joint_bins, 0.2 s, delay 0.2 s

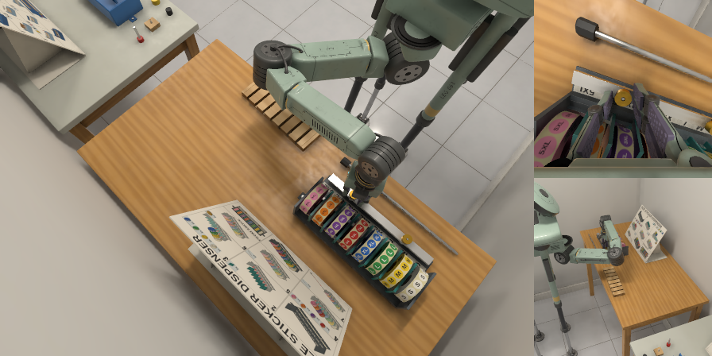R joints 41 97 -74 127 -75 98 -112, 563 145 49, 0 0 -100, -35 94 0, 33. Torso joints 584. Base. Camera 896 174 904, -22 -26 -94, -70 72 -3

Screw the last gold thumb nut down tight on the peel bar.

127 123 131 129 126 133 79 70 128 128 128 128
